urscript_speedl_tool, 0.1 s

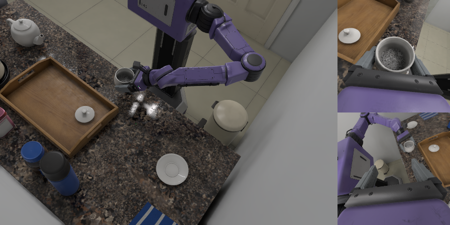R -206 681 939, 66 54 -52, -68 14 -72, 94. L -60 938 682, -77 57 28, 35 0 94, 88. Camera 1029, 12 86 49, 99 -14 0

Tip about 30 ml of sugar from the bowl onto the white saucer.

speedl(in_tool([0.000, 0.000, 0.000, 0.00, 0.00, 0.00]), a=5) # right
rq_move(0) # right
speedl(in_tool([-0.026, -0.031, -0.043, 0.08, -0.16, 0.03]), a=5) # left
rq_move(44) # left
